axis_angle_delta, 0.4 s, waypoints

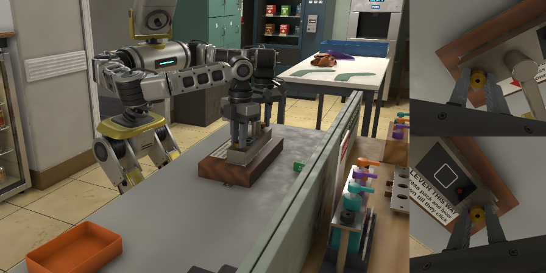R 538 -169 106, 0 0 -100, 96 -28 0, 22. L 503 28 104, 0 0 -100, -51 -86 -1, 24. Base. Camera 1082 -1039 493, -57 75 -34, 79 61 0

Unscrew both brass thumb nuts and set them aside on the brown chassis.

right position: 0.0 0.1 0.0; rotation: 0.00 0.00 1.00 52.3; gripper: 1.3
left position: 0.0 0.0 0.0; rotation: -0.01 -0.01 1.00 52.4; gripper: 1.3
base: 0.0 0.0 0.0
